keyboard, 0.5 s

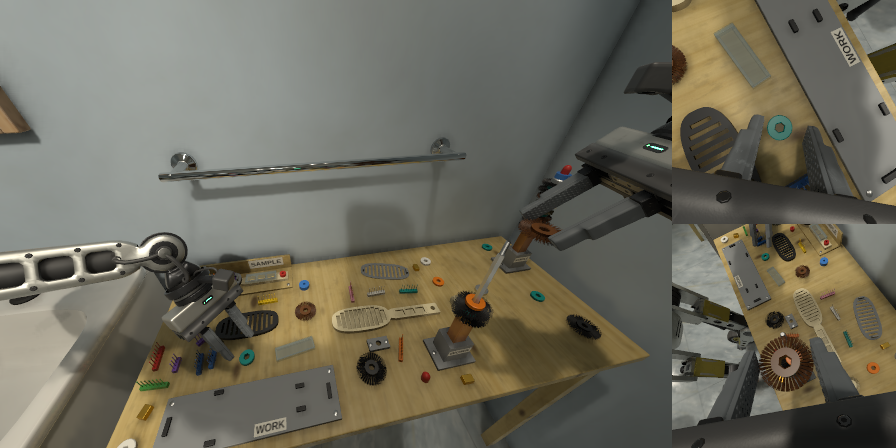R 263 166 235, -67 74 5, 6 0 100, 48. L -185 430 227, 44 87 -24, -48 0 -88, 38. Base. Camera 1247, 0 58 82, 100 0 0

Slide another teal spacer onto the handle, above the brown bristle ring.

R> a30 f17 w1 e1 x2 L> d9 f31 s5 e10 x1
